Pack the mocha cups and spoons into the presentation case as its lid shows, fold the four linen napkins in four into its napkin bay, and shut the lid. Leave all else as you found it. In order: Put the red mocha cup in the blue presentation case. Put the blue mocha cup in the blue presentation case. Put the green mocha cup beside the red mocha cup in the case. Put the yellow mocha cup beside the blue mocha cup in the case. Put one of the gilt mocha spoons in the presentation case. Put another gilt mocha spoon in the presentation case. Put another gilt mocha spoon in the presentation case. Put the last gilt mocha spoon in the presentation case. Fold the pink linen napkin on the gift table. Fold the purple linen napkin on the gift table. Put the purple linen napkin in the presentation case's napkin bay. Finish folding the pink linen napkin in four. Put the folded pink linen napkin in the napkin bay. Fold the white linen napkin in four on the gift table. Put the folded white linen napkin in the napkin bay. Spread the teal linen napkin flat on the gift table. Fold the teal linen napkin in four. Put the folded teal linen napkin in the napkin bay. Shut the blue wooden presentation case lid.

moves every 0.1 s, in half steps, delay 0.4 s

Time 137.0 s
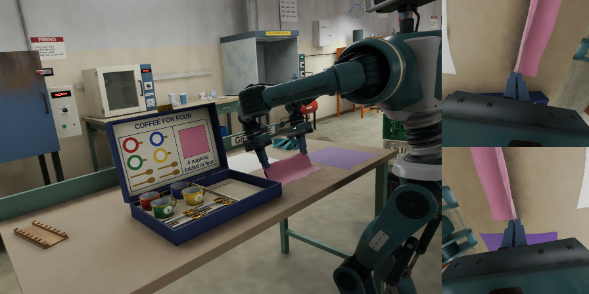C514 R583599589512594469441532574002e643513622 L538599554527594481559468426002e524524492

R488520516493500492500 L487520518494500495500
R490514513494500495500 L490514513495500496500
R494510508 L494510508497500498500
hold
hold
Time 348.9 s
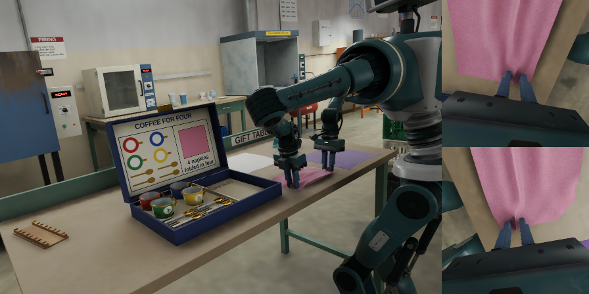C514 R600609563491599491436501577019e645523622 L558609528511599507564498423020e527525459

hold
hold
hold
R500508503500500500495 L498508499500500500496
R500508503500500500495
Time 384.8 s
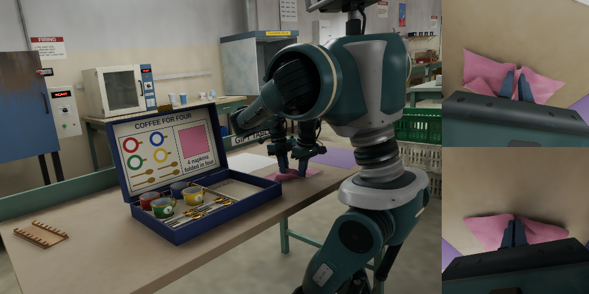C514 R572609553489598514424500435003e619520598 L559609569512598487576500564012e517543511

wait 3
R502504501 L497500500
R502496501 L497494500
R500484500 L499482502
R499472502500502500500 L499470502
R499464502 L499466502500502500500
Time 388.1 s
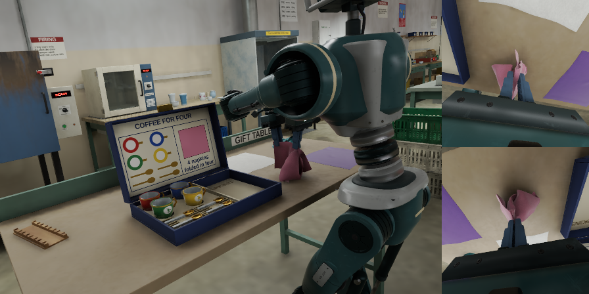C514 R567581555489598514423500436002e622501598 L554581571511598486577500564011e510529513

R494490498 L494492498
R491482496 L488482496
R488476493 L485476497
R486474492 L484472495
R483472493 L484472495
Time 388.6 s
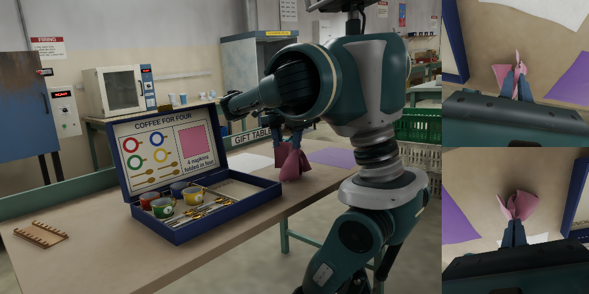C514 R567580555489598514423500436002e622501598 L554581571511598486577500564011e510529513

R483472493 L484472495
R486474492 L484474495
R491480496 L488480496
R492488497 L491488498
R497494498 L496494499e500504500
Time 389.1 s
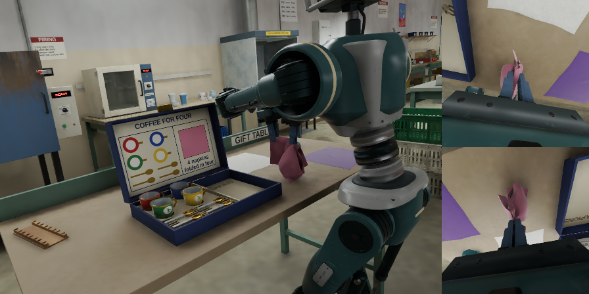C514 R564574553489598514423500436002e619498598 L550574570511598486577500564011e506526512

hold
hold
hold
hold
hold
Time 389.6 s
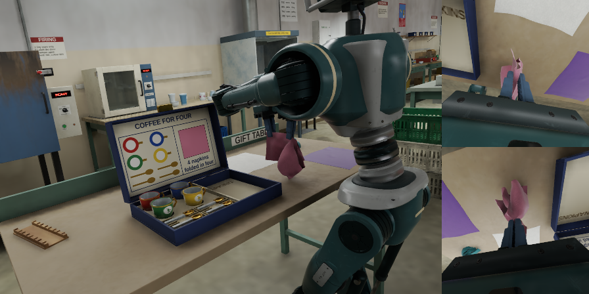C514 R561570552489598514423500436002e617495597 L547570569511598486577501564011e504524511

hold
hold
hold
hold
hold
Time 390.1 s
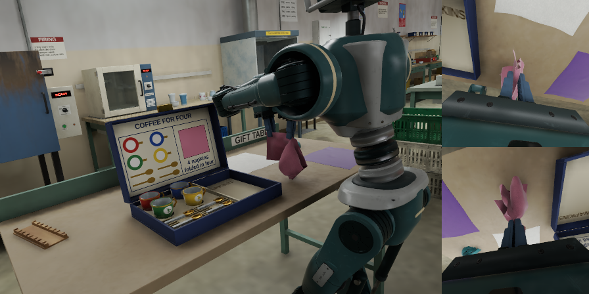C514 R561570552489598514423500436002e617495597 L547570569511598486577501564011e505525511

hold
hold
hold
hold
hold
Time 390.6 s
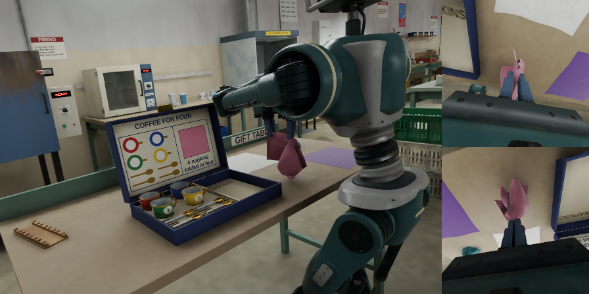C514 R561570552489598514423500436002e617495597 L547570569511598486577501564011e505525511

R495502496 L495502496
R490504493 L490504493
R481506486 L481506486
R474508478e460500493 L475508479
R469510475499500502500e453500486 L469510475
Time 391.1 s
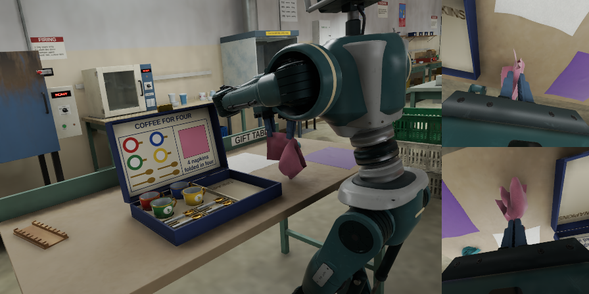C514 R561570552489598514423500436002e617495597 L547570569511598486577501564011e505525511

R469510475 L467512473
R469510475 L469512475
R469510475 L471510476
R475514477 L475514479
R482518484 L482518484
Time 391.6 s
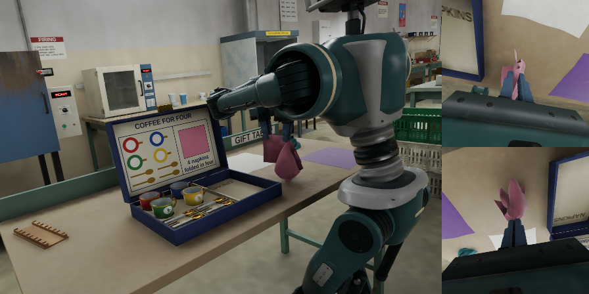C514 R556572548489598514423500436002e609496595 L542572565511598486577500564011e499526507

R494526495 L494526495
R504532505 L504532505
R512534511 L510536510
R515534513 L515536513
R518534516 L518534516
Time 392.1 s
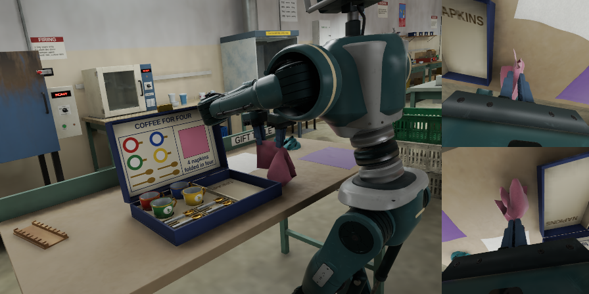C514 R549575542489598514423500436002e599498591 L535575559511598486577500564011e493529501

R520532517 L520530517
R523530519 L521528518
R523528522 L522528521
R523526522 L523528522
R525526521 L526526522
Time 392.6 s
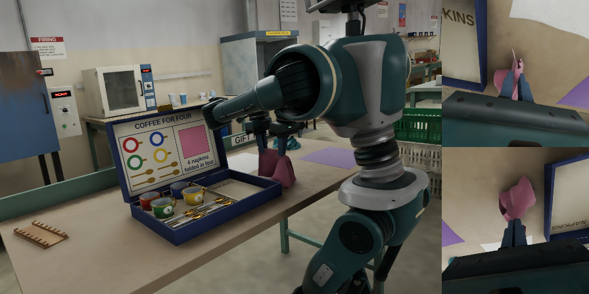C514 R552584544488598513423500436002e601503593 L538584561511598486577501564011e496533503

R525526521 L525526521
R526526522 L523526522
R525526523 L523526522
R527526525e528504506 L525524523
R525524523 L527522525
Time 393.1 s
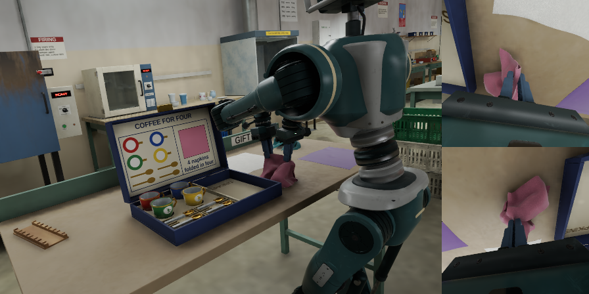C514 R558591550488598513423499436002e608507596 L544592567511598486577501564011e503535507

R528522523 L528522523
R528522523501500498500 L528522523
R527522525 L525522523
R525522523 L525522523
R525520521e542518504 L525522521
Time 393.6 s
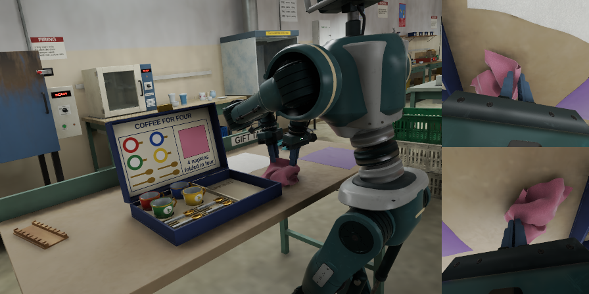C514 R564598556488598513423499436002e616510598 L551598573511598486577501564011e513537512

R518514516e534524501 L518516516
R512510511e527520500 L512508511
Re514510501 L504504505
R502500501
hold
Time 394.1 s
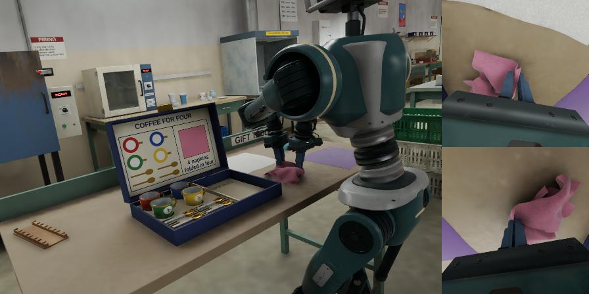C514 R571604562489598514423500436002e625513599 L558604578511598486577501564011e526537517

hold
hold
R500500500500500500538 L500500500500500500529
hold
hold
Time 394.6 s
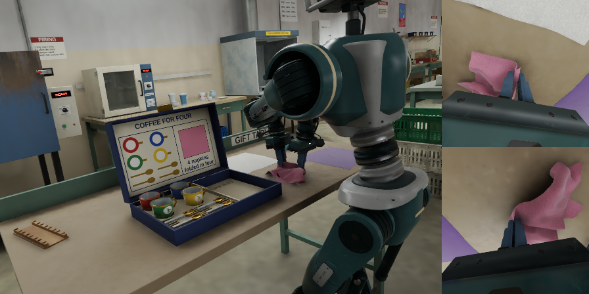C514 R573605563489598514423500436002e629515599 L559605580511598486577500564011e529537518

hold
hold
hold
hold
hold
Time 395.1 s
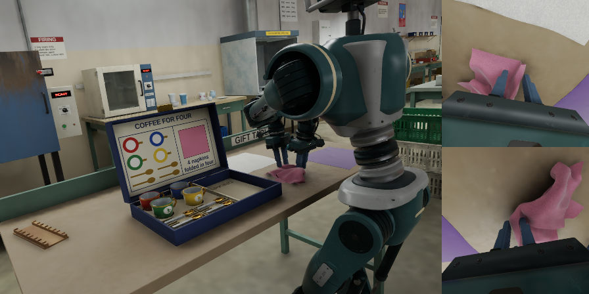C514 R573605563489598514423500436025e629515599 L559605580511598486577500564036e529537518

R500492500 L502492501
R501482498498500499500 L500480500
R500466497497500498500 L498464499502500501500
R496454495497500498500 L494454498503500502500
R490452487 L486454492503500502500
R484458478498500499500 L478458486
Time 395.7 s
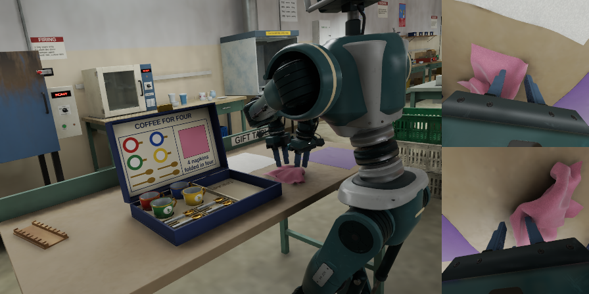C514 R573604563489598514423500436040e629515599 L559604580511598486577500564040e529537518

R474466471 L468466479
R467472463e446486495 L460470473500500500500
R462474460e436482492 L457474468
R461474459e437486491 L455476467
R462476460 L455476470e453498473
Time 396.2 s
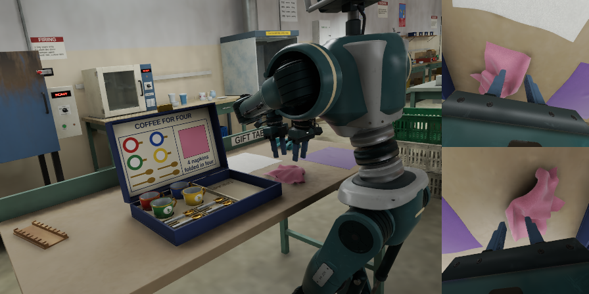C514 R571593560490599512423500436040e629509599 L556593578509599488577500564040e520533516

R469480462 L460480470
R474484471 L469484477
R483488483 L480488487
R492496491 L492494494
L498498499
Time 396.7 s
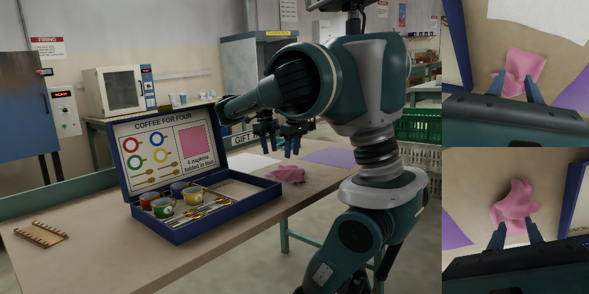C514 R561587549491599512423500436040e613506597 L544587570509599489577500564040e506532510

hold
hold
B499500500
B491501501
B480503501
B472505502
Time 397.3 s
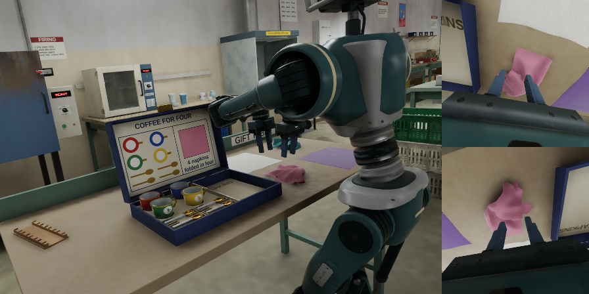C514 R558584546490599512423500436040e607505595 L540584567509599488577500564040e501532507

B476505501
hold
hold
hold
hold
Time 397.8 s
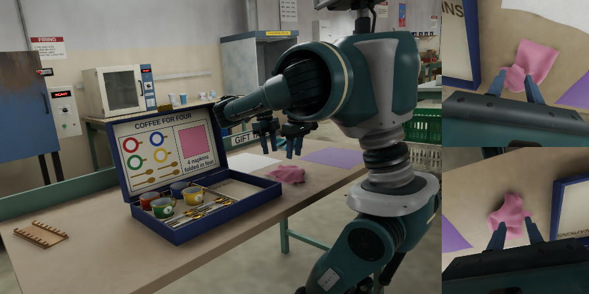C514 R562584538490599512423500436040e610505590 L545584560509599488577500564040e504532501

hold
hold
hold
R508500506500504500496 L497500500500504500496
R516498512498510499500 L496500502502510501500
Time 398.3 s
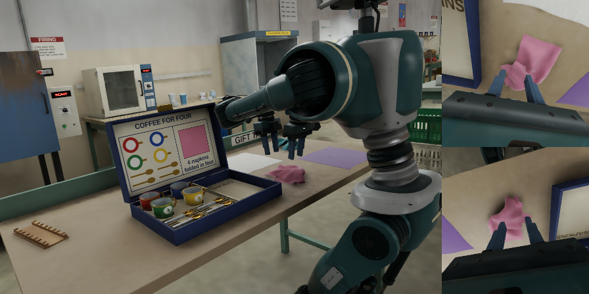C514 R563584537490599512423500436040e612505587 L545584559509599488577500564040e506532498

R528498526496520499500 L493502502503518502500
R538496536496528499500 L489502504504524501500
R548496540496532499500 L488502506504528501500
R549496541497532498500 L486502505503528502500
R551496542497534498500 L486502505503530502500
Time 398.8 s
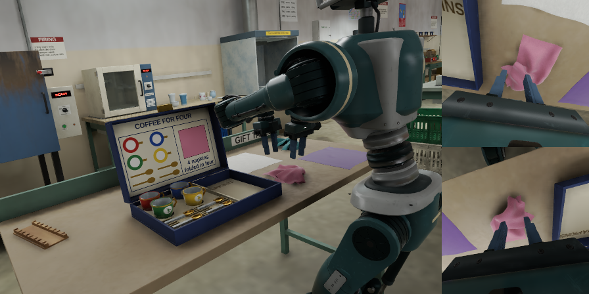C514 R565584539491599511420500440036e614505588 L545585559508599489580500560036e506532498

R550496544494534498500 L486502505506530502500
R550496544494534498500 L486502505506530502500
R551496542496534499500 L488502506506530502500
R549496541497534498500e577498490 L487502508503530502500
R546498542495532496500e570494487 L488504506503530502500
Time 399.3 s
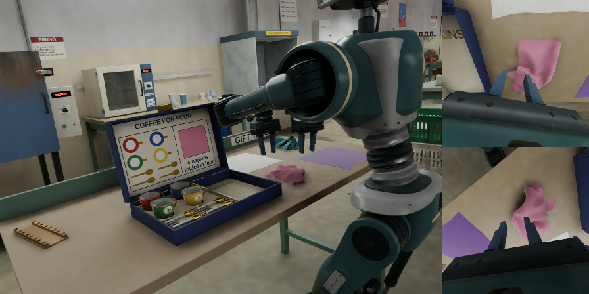C514 R579583551496600509405499469036e637506591 L541585560504600491594499535036e505530498

R537498537494532498500 L494508505504530501500
R529498531494530501500 L500514507506532499500
R521500525496528502500 L505518506507534498500
R517500525496528502500 L505518506505534496500
R515500526496528502500 L505518506504532498500
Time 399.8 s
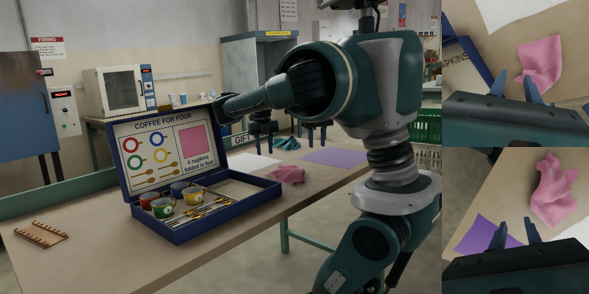C514 R590582561499600505400500496036e654506589 L538586562500600494599500510036e504529498

R515500526496528502500 L507518508504532498500
R517500525493528502500 L508518506507534498500
R517500525493528502500 L505518506507534498500
R517500525495528504500 L505520506504532498500
R515500523496528502500 L507520508504532498500
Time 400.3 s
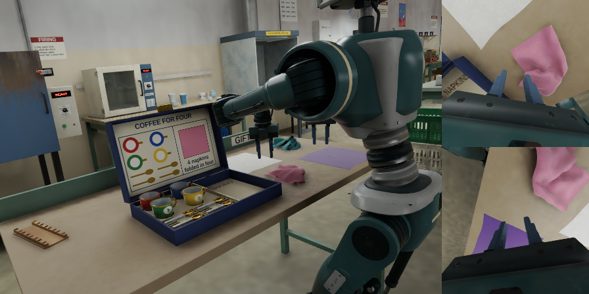C514 R595582568498600501403498522036e665507585 L539591564501600499598498480036e504530497

R515500523496528502500 L508518506505534496500
R515500523494528501500 L508518506507534498500
R515500526493528502500 L505518506506534499500
R515500526495528504500 L507518508504534498500
R517500525496528502500 L508518506505532496500
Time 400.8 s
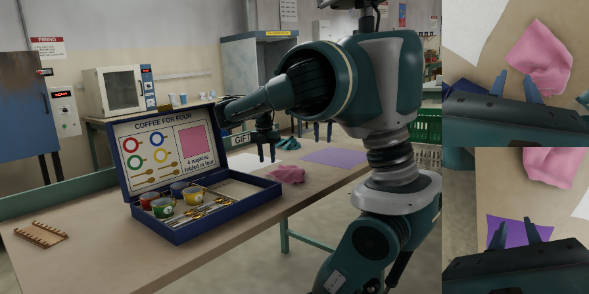C514 R599582575496600497412498547036e674508581 L541596565504600503587498451036e505532497

R515500523496526502500 L506520505505532496500
R513498522496522502500 L505522504504528498500
R511500518496516502500 L504524505504520498500
R509500512499510502500 L503528502503510500500
R505500506500504500500 L500530500
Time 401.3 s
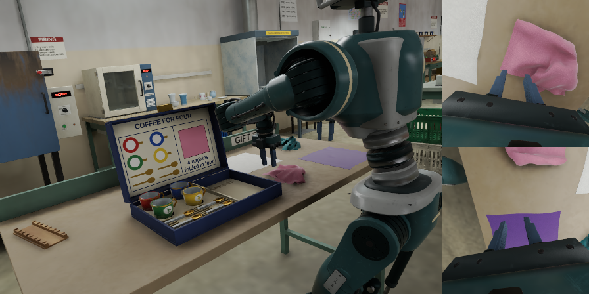C514 R603582581493600493427499568036e679510578 L543600567508599506568499427036e506534497

R503500502 L500526500
R502500501 L499520502
L500512500
L501508498
hold
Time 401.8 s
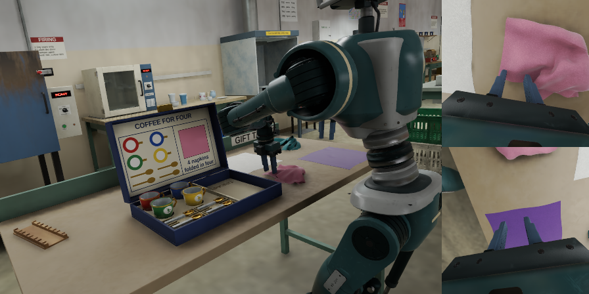C514 R606582585491599492434500575036e683510575 L544607567510599507558500419036e507538497

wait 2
L500502500500500500493
hold
L500504500500500500490
hold
L498504499500500500510
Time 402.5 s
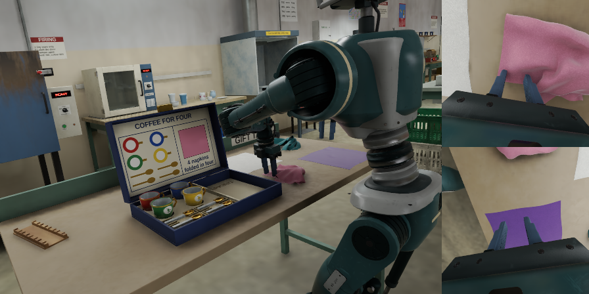C514 R606582585491599492434500575036e683510575 L544610568510599507558500419036e508539497

hold
hold
L500504500
L500504500500500500494
hold
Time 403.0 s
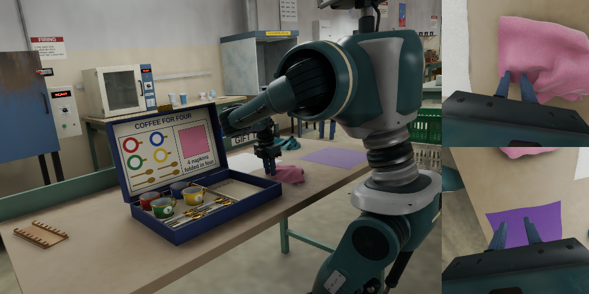C514 R606582585491599492434500575036e683510575 L544610567510599507558500419023e508539497

hold
hold
hold
hold
L500504500500500500497
hold
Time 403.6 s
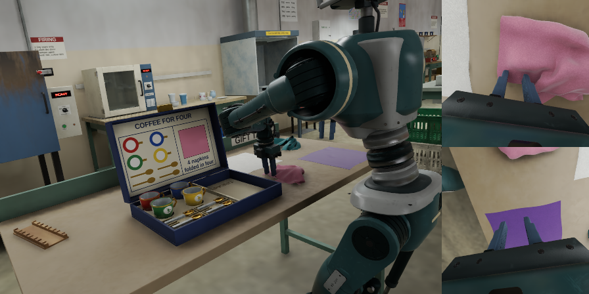C514 R606582585491599492434500575036e683510575 L544610568510599507558500418026e508539497

L500504500500500500495
hold
hold
hold
L498504499500498500496
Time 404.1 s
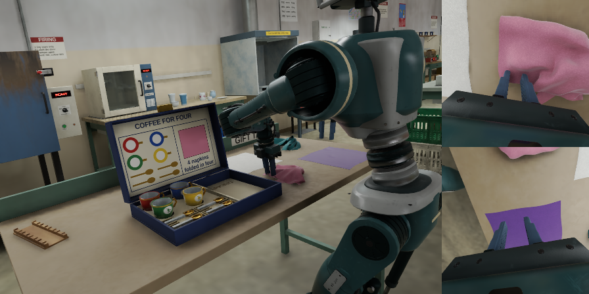C514 R606582585491599492434500575036e683510575 L544610568510599507558500418019e508539497

hold
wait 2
L500504500500500500492
L500504500500500500492
hold
L498504499
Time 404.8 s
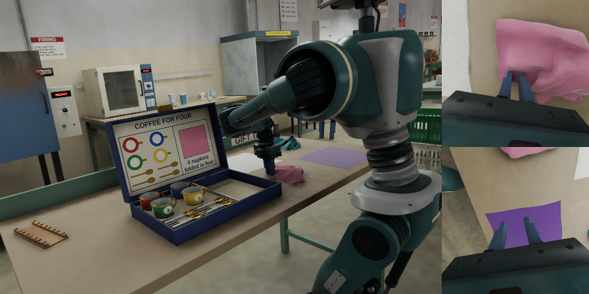C514 R606582585491599492434500575036e683510575 L544610568510599507558500419015e508539497

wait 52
L500498500
L502488501499498502500
L504474501499494502495
L507460500499492502500
L507454500499492502500
L507452500499492502500
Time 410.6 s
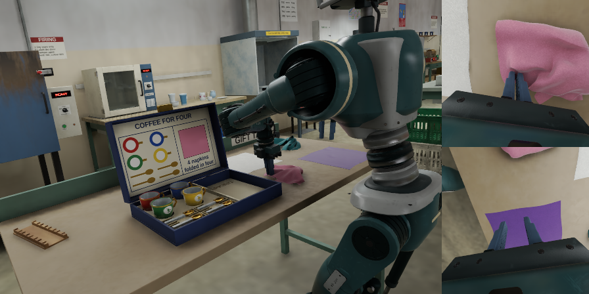C514 R606582585491599492434500575036e683510575 L544609567510599507558500419004e508539496

L509452502
L512452501
L515452503
L515452503
L515452503
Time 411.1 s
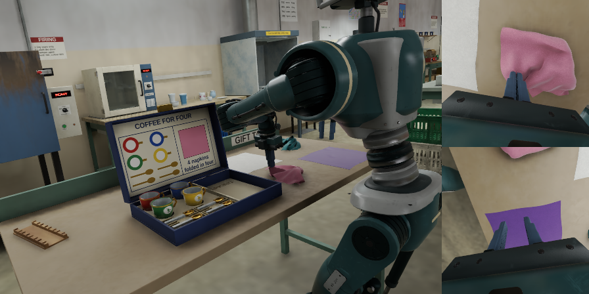C514 R606582585491599492434500575036e683510575 L545600568508599507563500422001e507534498

L513454502
L513456502
L513458502
L510468503
L506480502
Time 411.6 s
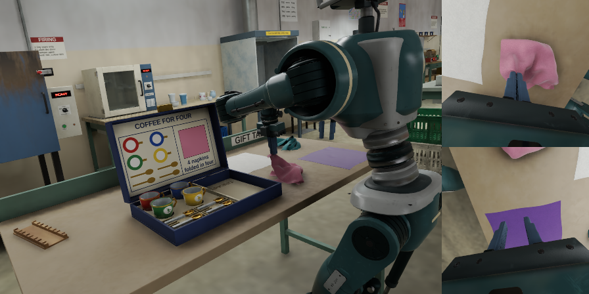C514 R606582585491599492434500575036e683510575 L549587568508599507564501423001e506528500

L502492501
L500496500
hold
hold
hold
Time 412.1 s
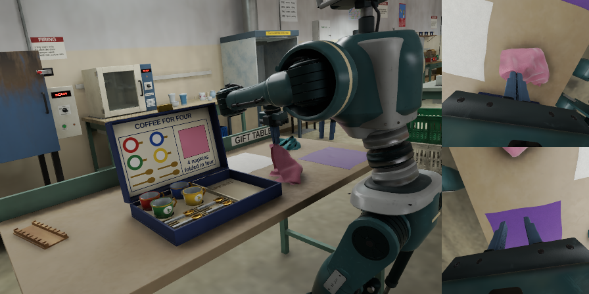C514 R606582585491599492434500575036e683510575 L552578569507599507564500423001e507523501

hold
L504494501
L509484502
L516468505
L522456507
L527448507
L528444506
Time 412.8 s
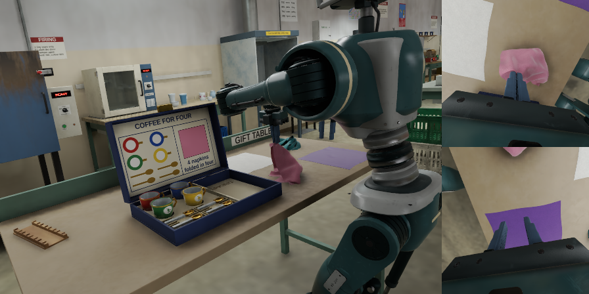C514 R606582585491599492434500575036e683510575 L552577569508599507564500423001e507523502

L528444506
L528446506
L527446507e523480512
L527444507e527478515
L525444506e524472511
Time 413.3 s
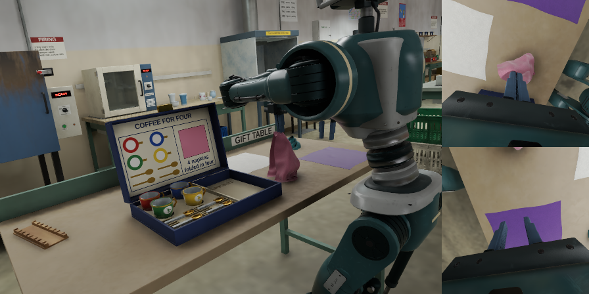C514 R606582585491599492434500575036e683510575 L558565571507599507564501423001e511517505

L524444505
L521442505
L521440505e524446505
L519444504e520444500
L516448505e523454502
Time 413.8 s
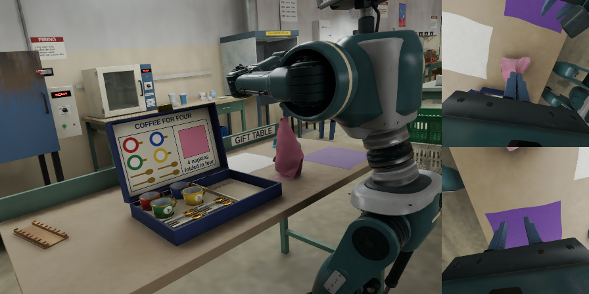C514 R606582585491599492434500575036e683510575 L564550572507599507564500423001e517509508

L512460504e517464497
L508474503e513474500
L504488501e506488499
Le501494498
hold
